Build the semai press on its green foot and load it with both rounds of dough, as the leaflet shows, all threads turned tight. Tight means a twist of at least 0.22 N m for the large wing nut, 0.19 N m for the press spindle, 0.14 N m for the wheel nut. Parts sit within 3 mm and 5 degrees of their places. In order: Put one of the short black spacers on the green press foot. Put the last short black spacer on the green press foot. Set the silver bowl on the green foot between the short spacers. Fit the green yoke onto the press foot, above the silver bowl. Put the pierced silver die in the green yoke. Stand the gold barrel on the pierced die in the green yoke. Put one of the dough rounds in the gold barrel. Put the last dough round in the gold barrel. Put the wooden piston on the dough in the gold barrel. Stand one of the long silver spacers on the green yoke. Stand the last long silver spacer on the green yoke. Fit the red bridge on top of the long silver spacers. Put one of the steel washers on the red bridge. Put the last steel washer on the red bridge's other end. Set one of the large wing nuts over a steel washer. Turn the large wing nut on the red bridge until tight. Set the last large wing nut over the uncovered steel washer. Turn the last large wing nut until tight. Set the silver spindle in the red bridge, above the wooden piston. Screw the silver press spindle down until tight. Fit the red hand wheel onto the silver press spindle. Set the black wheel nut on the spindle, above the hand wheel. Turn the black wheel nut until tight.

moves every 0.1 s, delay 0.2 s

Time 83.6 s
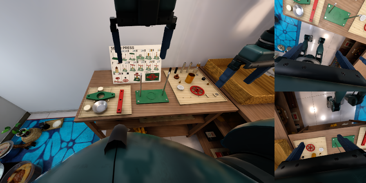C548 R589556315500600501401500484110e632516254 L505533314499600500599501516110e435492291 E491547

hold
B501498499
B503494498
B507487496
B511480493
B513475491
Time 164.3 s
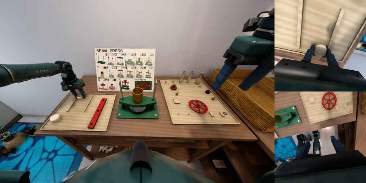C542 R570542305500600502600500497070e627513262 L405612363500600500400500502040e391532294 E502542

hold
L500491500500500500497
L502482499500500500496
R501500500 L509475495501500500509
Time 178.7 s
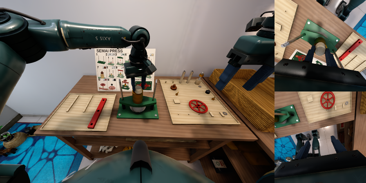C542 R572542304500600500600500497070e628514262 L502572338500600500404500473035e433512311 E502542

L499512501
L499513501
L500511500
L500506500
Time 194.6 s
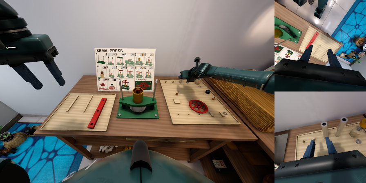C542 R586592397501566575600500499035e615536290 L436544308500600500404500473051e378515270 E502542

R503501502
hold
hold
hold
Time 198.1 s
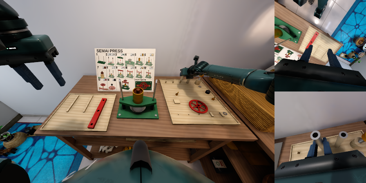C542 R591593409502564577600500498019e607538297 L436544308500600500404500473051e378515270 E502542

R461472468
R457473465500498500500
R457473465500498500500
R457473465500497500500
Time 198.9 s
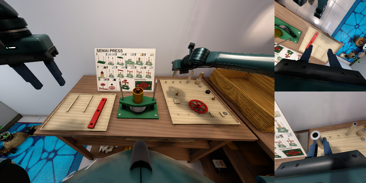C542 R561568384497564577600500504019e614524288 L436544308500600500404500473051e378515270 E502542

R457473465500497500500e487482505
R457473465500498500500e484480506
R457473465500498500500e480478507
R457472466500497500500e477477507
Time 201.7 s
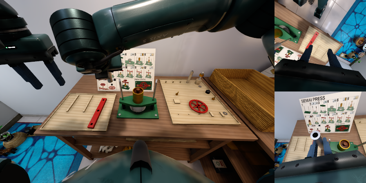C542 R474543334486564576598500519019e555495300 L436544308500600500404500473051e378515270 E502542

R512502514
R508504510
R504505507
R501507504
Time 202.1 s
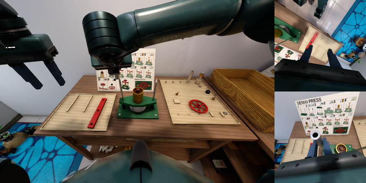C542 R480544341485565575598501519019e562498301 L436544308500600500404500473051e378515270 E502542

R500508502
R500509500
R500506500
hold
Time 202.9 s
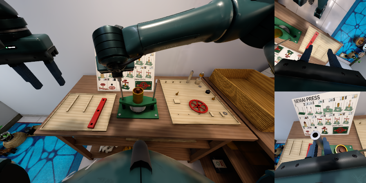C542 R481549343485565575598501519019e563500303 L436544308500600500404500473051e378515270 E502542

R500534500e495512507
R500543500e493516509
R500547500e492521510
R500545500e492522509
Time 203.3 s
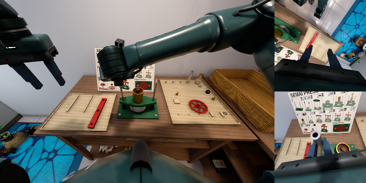C542 R481557343485565575598501518019e562504305 L436544308500600500404500473051e378515270 E502542

R500536500e494519507
R500526499e495514505
R500518500e497511504
R500513500e497506502
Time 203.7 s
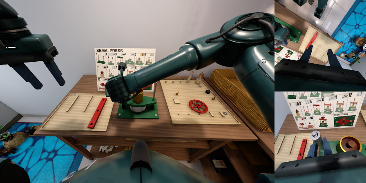C542 R481577343485565575598501518019e558512308 L436544308500600500404500473051e378515270 E502542

R500507500e499503501
hold
hold
R500502500499499500516
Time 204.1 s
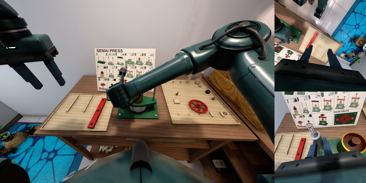C542 R481581343485564575598501518019e557516310 L436544308500600500404500473051e378515270 E502542

hold
R500501500500500500500
hold
hold
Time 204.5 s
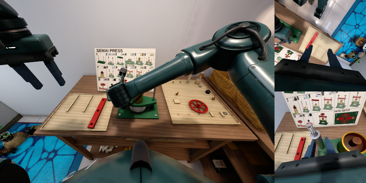C542 R481582343485565575598501519035e557516310 L436544308500600500404500473051e378515270 E502542

hold
R502496490
R504492479
R506487467
R511485459e501483494
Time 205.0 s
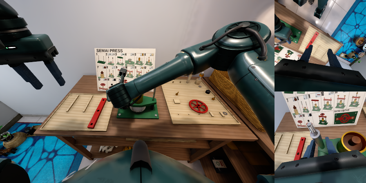C542 R481581341485565575598501519035e558515309 L436544308500600500404500473051e378515270 E502542

R524488461500502500500
R538493470500503500500
R552502488500504500500
R561509503500505500500e553501493
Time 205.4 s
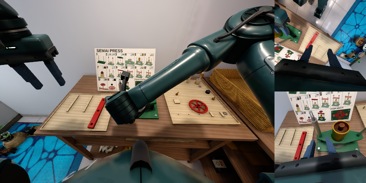C542 R487576326485564575598501518035e560510308 L436544308500600500404500473051e378515270 E502542

R565513510499505500500e560503487
R564512511499505499500e562505482
R563512513500505499500e563510477
R562512516500505500500e562511469
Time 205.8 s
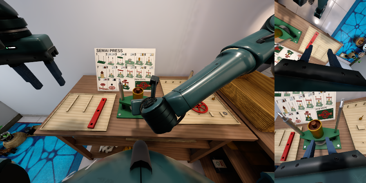C542 R511578325490564576599502512035e581510304 L436544308500600500404500473051e378515270 E502542

R560512522500505500500e561517463
R557511528500505500500e557528460
R553511534500505499500e547533463
R550510540500505499500e534529468
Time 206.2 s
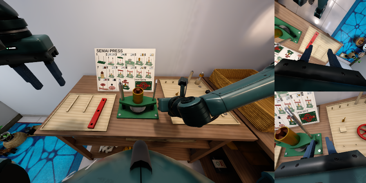C542 R538584332495564576600501505035e608515291 L436544308500600500404500473051e378515270 E502542

R547509545500505499500e520522478
R544508547500505500500e511512487
R543507549500505500500e502505497
R542508549500505500500e498501503
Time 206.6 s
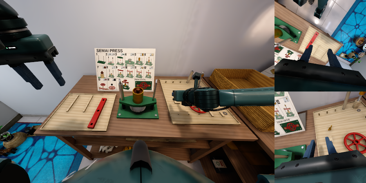C542 R560588349502565576600500498035e623527278 L436544308500600500404500473051e378515270 E502542

R541507549501505500500e495501508
R541507548501505500500e493502511
R541507548500505500500e490503515
R540507549500505500500e488509518
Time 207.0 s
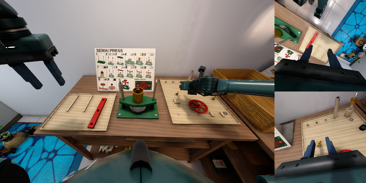C542 R579591370507564576600500490035e624528278 L436544308500600500404500473051e378515270 E502542

R537506546500504500500
R534506541500504500500
R525503532501503500500
R515502522501502500500
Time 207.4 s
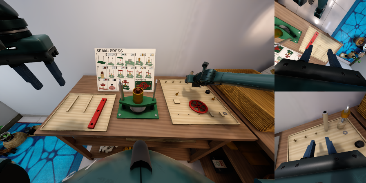C542 R597595390512565575599500484035e619532285 L436544308500600500404500473051e378515270 E502542

R506501512
hold
hold
hold
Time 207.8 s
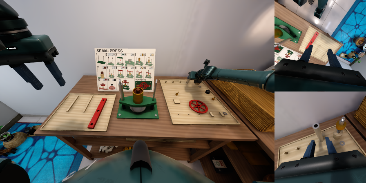C542 R605596400515564575598500480035e614534290 L436544308500600500404500473051e378515270 E502542

R500500500
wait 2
R501504506
R502508513
R503510517499501500500
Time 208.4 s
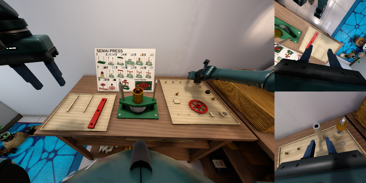C542 R605596400515564575598500480035e614534291 L436544308500600500404500473051e378515270 E502542

R503509517
R502508515
R502506512
R502503507
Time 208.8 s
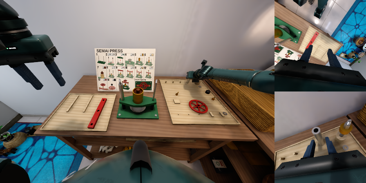C542 R607600406516565575598500479035e608537296 L436544308500600500404500473051e378515270 E502542

hold
hold
R500499500500500500465
hold
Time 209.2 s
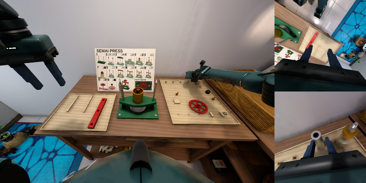C542 R607602410516565575598500479035e604540298 L436544308500600500404500473051e378515270 E502542

R500500500
hold
hold
hold
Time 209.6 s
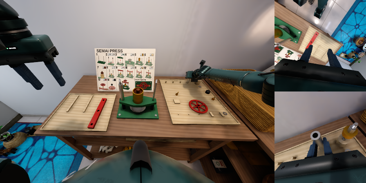C542 R607602410516565575598500479019e605540299 L436544308500600500404500473051e378515270 E502542

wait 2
R500492500
R500482500
R499475500
R497474497e505482495
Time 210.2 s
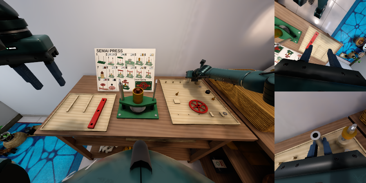C542 R607599410516565575598500479019e605539298 L436544308500600500404500473051e378515270 E502542

R490471489500498500500
R481468478500497500500
R471467468500496500500
R465468462500495500500
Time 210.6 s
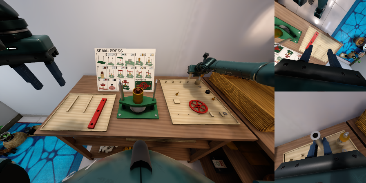C542 R604588406514564575598500481019e608532295 L436545308500600500404500473051e378515270 E502542

R463469460500495500500
R462469459500495500500e514482477
R461468459500495500500e511482479
R461468459499495500500e508485482
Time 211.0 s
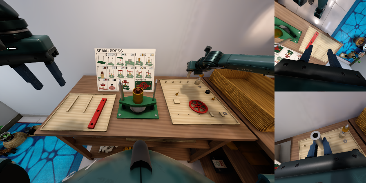C542 R589574390509564576599500488019e617523285 L436544308500600500404500473051e378515270 E502542

R462468459499495500500e506486484
R462469459499495500500e504486486
R461469459500494500500e502486489
R461468459500495500500e499484491
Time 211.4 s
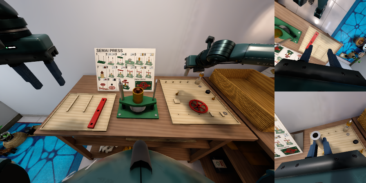C542 R575561375504564577600500494019e621516276 L436544308500600500404500473051e378515270 E502542

R462468459500495500500e496481493
R461468459499495500500e493479495
R459470460499494501500e490478497
R457474461499494501500e485476500
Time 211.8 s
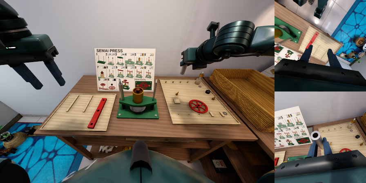C542 R556546355498564577600499503019e621509272 L436544308500600500404500473051e378515270 E502542

R451484465500494500500e477474508
R446497470500495500500e469474517
R446509477500495500500e463478523
R451514484500495500500e463483524
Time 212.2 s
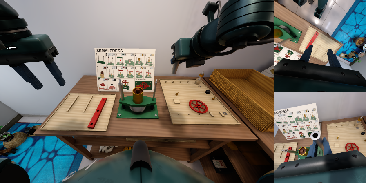C542 R537537339491564576599500512019e614499273 L436544308500600500404500473051e378515270 E502542

R464513490500496500500e471490519
R477509494e481495512
R488504497e490498506
R495502498500499500500e496499502
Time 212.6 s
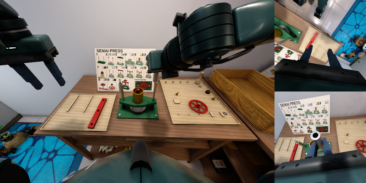C542 R518542332487564575598499517019e599491282 L436544308500600500404500473051e378515270 E502542

hold
R500500500
hold
hold
hold
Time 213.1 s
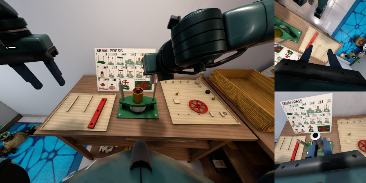C542 R516543331486564575598499518019e596490284 L436544308500600500404500473051e378515270 E502542

R505501507500500501500
R511502514
R514503518499500501500
R514502519
R511503515
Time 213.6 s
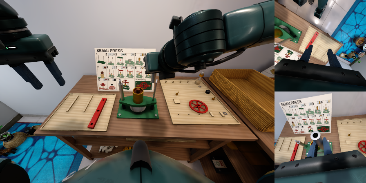C542 R518544334486564575598500518019e599492284 L436544308500600500404500473051e378515270 E502542

R508504510
R503505506
R501506504
R500508502
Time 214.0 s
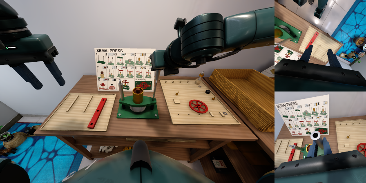C542 R523545341485565575598501518019e603496283 L436544308500600500404500473051e378515270 E502542

R500509500
R500506499e499499501
Re499498499
hold
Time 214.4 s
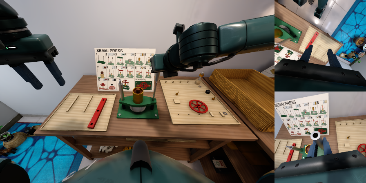C542 R523548342486565575598501518019e603498285 L436544308500600500404500473051e378515270 E502542

hold
hold
hold
R500510500
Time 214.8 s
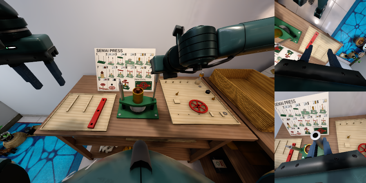C542 R523549342486565575598501518019e603498285 L436544308500600500404500473051e378515270 E502542

R500522500
R500535500
R500543500e495517516
R500547500e494521518
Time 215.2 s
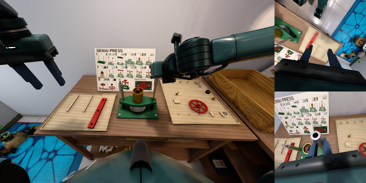C542 R523555342486565575598501518019e603500286 L436544308500600500404500473051e378515270 E502542

R500544500e495522517
R500536499e495520514
R499526499e497515510
R500518500e498512507
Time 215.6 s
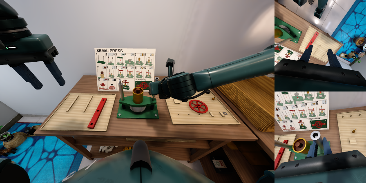C542 R523574342486565575598501518019e600508294 L436544308500600500404500473051e378515270 E502542

R500513500e499509505
R500507500e499503502
hold
hold
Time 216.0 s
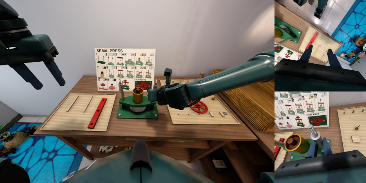C542 R523581342486564575598501518019e599514297 L436544308500600500404500473051e378515270 E502542

hold
R500503499499500500516
hold
hold
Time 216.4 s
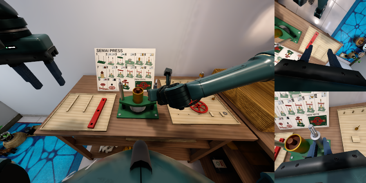C542 R523581342486564575598501518019e599514297 L436544308500600500404500473051e378515270 E502542

hold
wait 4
R501500501
hold
hold
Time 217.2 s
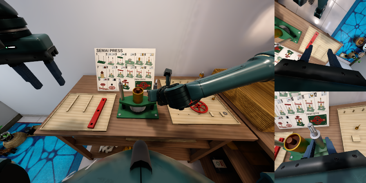C542 R523582342486565575598501518035e599514297 L436544308500600500404500473051e378515270 E502542

hold
R502496490
R505491479
R513484471496500500500e516485482
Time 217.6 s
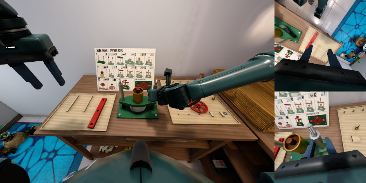C542 R524582342486565575598501518035e599514297 L436544308500600500404500473051e378515270 E502542

R522478468490500498500
R533473470484501496500
R542469473479501496500e544495449
R546465473475501496500e542505450
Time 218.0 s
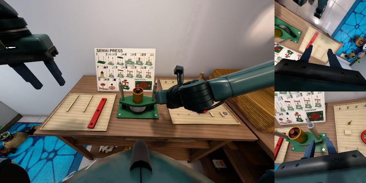C542 R531574329487572568598501518035e606508290 L436544308500600500404500473051e378515270 E502542

R547464472474501495500e531506457
R546463472474500495500e521504464
R546462472474500495500e515503472
R544464473476500496500e507499480
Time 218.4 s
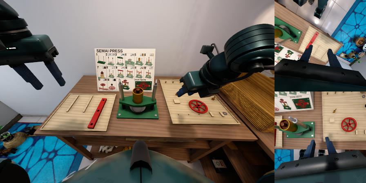C542 R550559318493592540599500516035e622508269 L436544308500600500404500473051e378515270 E502542

R539468476478500496500e504496486
R529475483483500497500
R520483489489500497500
R511491494494500498500
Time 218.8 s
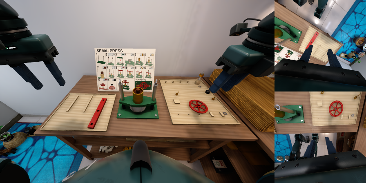C542 R568545307498600508599501517035e627509259 L436544308500600500404500473051e378515270 E502542

hold
hold
hold
B500499502
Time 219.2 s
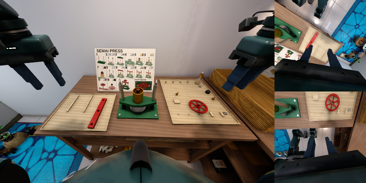C542 R572542304500600500599500517035e627508258 L436544308500600500404500473051e378515270 E502542

B500495510
B500488521
B500481533
B500475543
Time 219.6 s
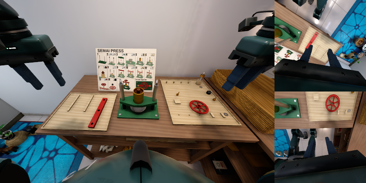C542 R572542304500600500599500517035e627508257 L436544308500600500404500473051e378515271 E502542

R501500500 B500471551
B500468557
B500466559
B501466559
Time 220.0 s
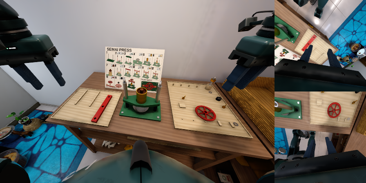C542 R572542304500600500599500517035e626508256 L436544308500600500404500473051e377515273 E502542

B501467558
B501470553
B500475545
B500480536
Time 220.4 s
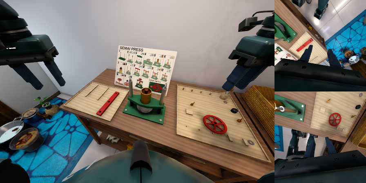C542 R572542304500600500599500517035e626508256 L436544308500600500404500473051e377515272 E502542

B500486526
B500492514
hold
hold
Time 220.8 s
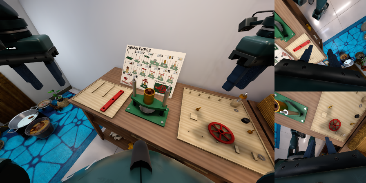C542 R572542305500600500599500517035e626508258 L436544308500600500404500473051e377515270 E502542

hold
hold
hold
E491500
E468500
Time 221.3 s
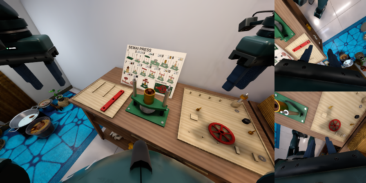C542 R572542304500600500599500517035e627508258 L436544308500600500404500473051e378515270 E502542

E438500
E415500
E412500
E432500
